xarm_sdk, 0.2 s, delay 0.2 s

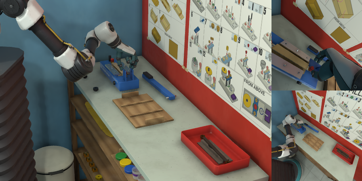R 434 -521 98, 0 0 -100, 48 -88 1, 32, tips 15 23 124, 23 71 125, 7 71 125, -10 40 66, -21 39 59. Base. Camera -1464 -777 859, 90 10 -42, 11 -99 0
arm.set_servo_cartesian([433.6, -521.4, 98.1, 179.7, -0.1, 28.9])
arm.set_gripper_position(287)
arm.move_thumb(14.5, 23.4, 124.1)
arm.move_index(23.5, 70.7, 125.2)
arm.move_middle(6.7, 70.9, 125.3)
arm.move_ring(-9.8, 39.8, 66.3)
arm.move_little(-21.1, 39.3, 59.4)
base.move(0.0, 0.0, 0.0)

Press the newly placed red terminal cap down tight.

arm.set_servo_cartesian([431.0, -515.4, 79.2, 179.7, -0.1, 28.6])
arm.set_gripper_position(285)
arm.move_thumb(14.7, 23.8, 123.8)
arm.move_index(23.3, 71.3, 125.5)
arm.move_little(-20.8, 39.5, 59.4)
base.move(0.0, -0.1, 0.0)
